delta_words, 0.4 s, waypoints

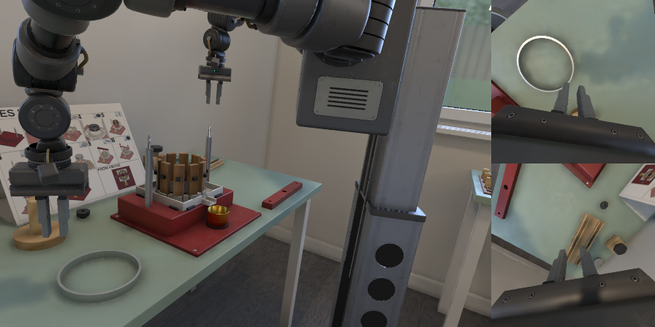R -108 117 1222, 0 100 0, -96 0 -29, 25. L -318 308 546, 1 100 0, -97 1 -26, 16. Base. Camera 1174, 2 27 96, 100 -9 0

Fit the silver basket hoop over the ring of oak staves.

R right 0 L left 1 down 48 tipaway 0 B500500500
